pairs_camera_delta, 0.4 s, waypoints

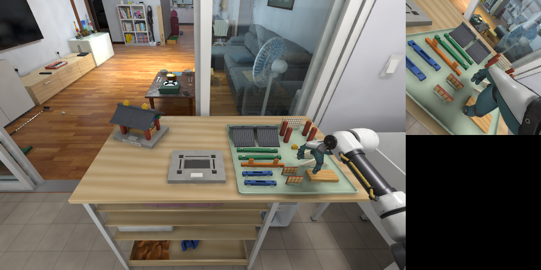R 420 114 752, -1 80 60, -24 -59 78, 65, tips 15 7 125, 24 87 126, 7 87 125, -10 40 66, -21 39 59. Base. Camera 630, 0 -80 -60

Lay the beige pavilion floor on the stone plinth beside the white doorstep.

position x=+79 y=+16 z=+15 rotation rx=-0.2 ry=+10.9 rz=+8.1 grip=+2 thumb thumb_x=+0 thumb_y=-2 thumb_z=+0 index index_x=+0 index_y=+1 index_z=+0 middle middle_x=+0 middle_y=+0 middle_z=+0 ring ring_x=+0 ring_y=+0 ring_z=+0 little little_x=+0 little_y=+0 little_z=+0 | base forward=+0 left=+0 turn_left=+0.0
